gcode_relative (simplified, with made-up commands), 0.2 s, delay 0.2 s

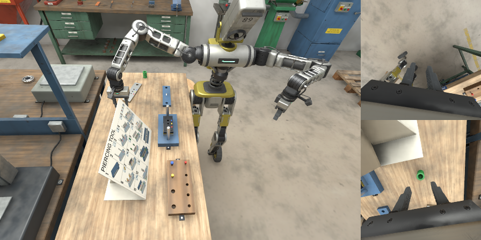R 244 -610 153, 0 0 -100, 1 -100 0, 51. L 419 219 244, 0 1 -100, 70 -71 0, 29. Base. Camera 1083 -356 921, -68 8 -73, 5 100 5

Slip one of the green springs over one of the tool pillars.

T1 G91 G1 X-0.5 Y1.0 Z-20.0
